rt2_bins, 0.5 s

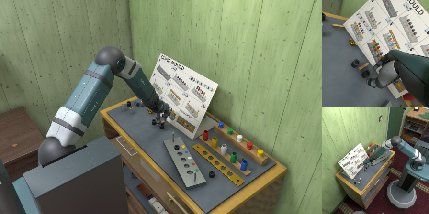R 277 -566 925, 0 1 -100, 34 -94 -1, 21, tips 15 22 124, 15 72 125, 7 44 74. Base. Camera -685 149 1918, 64 -47 -60, -60 -80 -1

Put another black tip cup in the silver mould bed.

0 132 127 122 128 128 129 200 128 128 128 128 128 128 128 128 128 128 128 128
